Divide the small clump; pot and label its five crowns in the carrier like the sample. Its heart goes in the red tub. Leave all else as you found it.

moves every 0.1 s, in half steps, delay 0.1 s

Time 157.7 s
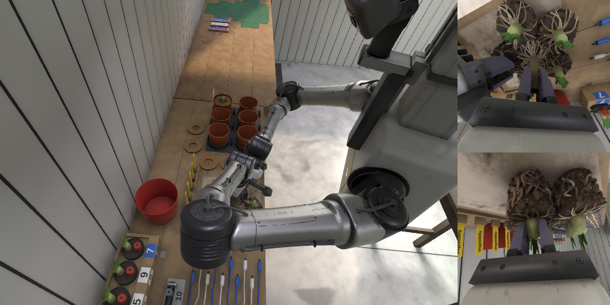C549 R521719390463580453578500438021e575678484 L518707375500600500444500417013e496623306

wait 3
R500498507
R502498516
R503496524
R504494522
R502490518
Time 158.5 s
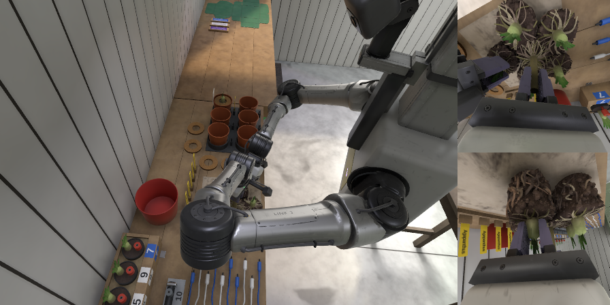C549 R522718393463580453578500438021e577677486 L518707375500600500444500417013e496623306

R502488516
R501488510
R499494504
hold
hold
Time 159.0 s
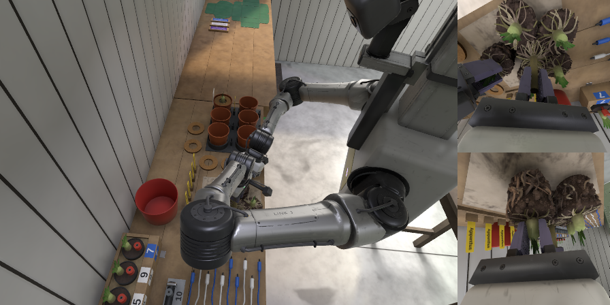C549 R522717396463580453578500438021e578676489 L518707375500600500444500417013e496623306

hold
R501484510
R503466524
R506448549499502502500e517454543 L497492501
R507438569e530446556
R509438588500504500500e546444564
